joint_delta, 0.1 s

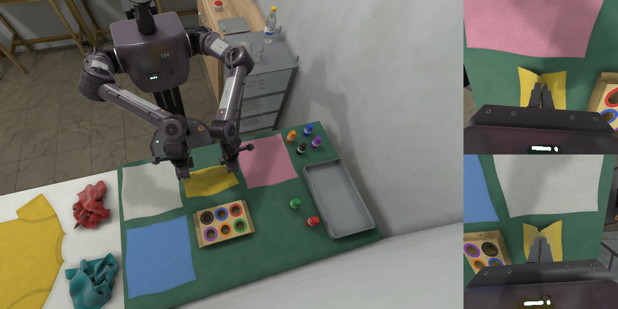R joints 118 1 -128 65 -66 36 -109, 608 -46 99, 9 -1 -100, -99 14 -9, 2. L joints 109 15 -124 63 -70 28 40, 625 150 46, 5 -1 -100, 99 -14 5, 3. Torso joints 676. Base. Camera 1009 -29 996, -42 20 -89, 37 93 3

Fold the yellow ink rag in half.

R507496496488499506492498 L510493501486497501494497
